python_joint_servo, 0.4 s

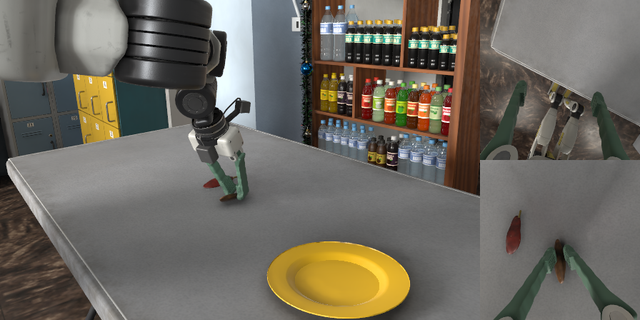R joints 114 27 -90 86 -62 -23 121, 720 -150 762, 39 15 -91, 35 -93 -1, 15. L joints 170 40 -110 130 -76 32 -163, 447 252 1019, 0 0 -100, 34 -94 0, 124. Torso joints 319. Camera 221 -931 1123, 52 80 -30, 83 -56 -5
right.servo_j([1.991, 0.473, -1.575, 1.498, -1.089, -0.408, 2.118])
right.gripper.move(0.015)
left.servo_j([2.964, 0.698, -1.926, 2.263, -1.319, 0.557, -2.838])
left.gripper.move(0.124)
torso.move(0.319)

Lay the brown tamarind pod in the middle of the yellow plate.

right.servo_j([2.019, 0.488, -1.553, 1.531, -1.141, -0.397, 2.145])
right.gripper.move(0.009)
left.servo_j([2.965, 0.699, -1.925, 2.264, -1.319, 0.558, -2.837])
